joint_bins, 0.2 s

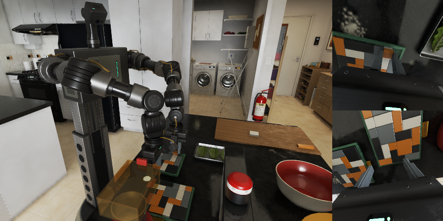R joints 96 18 -121 71 -64 14 -51, 620 -220 1012, 0 0 -100, 27 -96 0, 82. L joints 85 -5 -115 59 -67 8 82, 576 22 951, 0 0 -100, 96 27 0, 25. Torso joints 880. Base. Camera 983 -691 1496, -51 78 -36, 84 55 0

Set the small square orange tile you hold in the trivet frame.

128 128 128 128 128 128 128 190 131 127 127 119 126 135 121 48 128 128 128 128
